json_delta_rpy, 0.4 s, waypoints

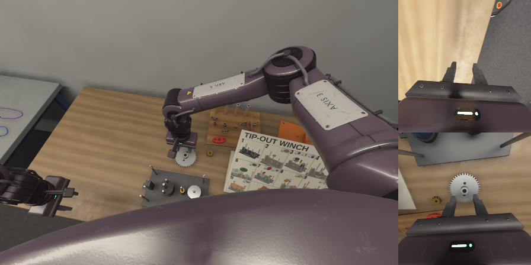R 433 -1 940, 0 0 -100, 36 93 0, 40. L 296 415 962, 0 0 -100, -97 26 0, 39. Base. Head -10 60. Camera 122 -9 1615, 49 -9 -87, -17 -98 0

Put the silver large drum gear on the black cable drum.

{"right": {"position": {"x": 2.1, "y": -1.6, "z": -63.9}, "rotation": {"roll": 0.3, "pitch": -0.7, "yaw": 0.0}}, "left": {"position": {"x": -0.3, "y": 0.2, "z": -0.1}}}
